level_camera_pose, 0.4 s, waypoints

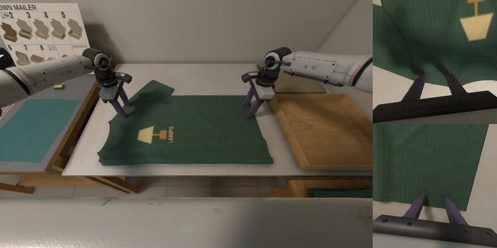R 297 509 427, 0 100 0, 0 0 100, 60. L -297 512 428, 0 100 0, 0 0 -100, 60. Base. Head 0 56. Camera 1307, 0 83 56, 100 0 0
R574627357500600500500500600060 L426628357500600500500500400060 B500500500 E500500

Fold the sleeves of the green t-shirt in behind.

R574628357500600500500500600060 L426629357500600501500501400060 E500499
